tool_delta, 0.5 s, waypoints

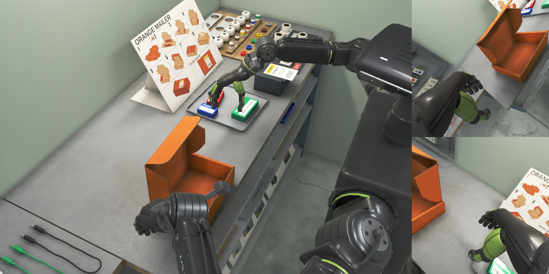R 67 842 1076, -5 96 -28, -97 2 23, 69, tips 15 5 124, 21 89 125, 4 89 126, -13 90 122, -27 89 109. L -89 781 539, 1 100 -2, 63 -2 -78, 52, tips 15 -14 124, 21 -80 125, 4 -81 125, -13 -81 122, -27 -83 109. Base. Camera 1797, 0 67 74, 100 0 0

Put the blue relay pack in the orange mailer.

R408577506494471523516t500491500i500508500m500509500r501509500l499508497 L500501500500500500501t500500500i500500500m500500500r500500500l500500500 B500500500
